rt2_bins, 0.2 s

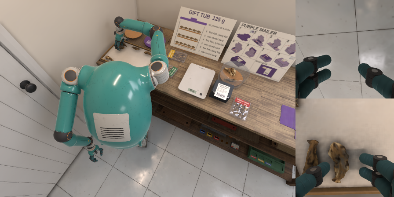R 576 89 801, 8 17 -98, -91 41 0, 42, tips 0 -30 145, 12 29 147, -12 29 147. L -250 251 340, -30 -11 -95, 77 -61 -17, 39, tips 0 29 146, 12 -28 146, -12 -28 146. Base. Camera -454 -212 1678, 51 4 -86, 4 -100 -3

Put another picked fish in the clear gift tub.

0 127 129 122 128 128 128 170 128 128 128 128 128 128 128 128 128 128 128 128 128 128 128 174 128 128 128 128 128 128 128 128 128 128 128 128
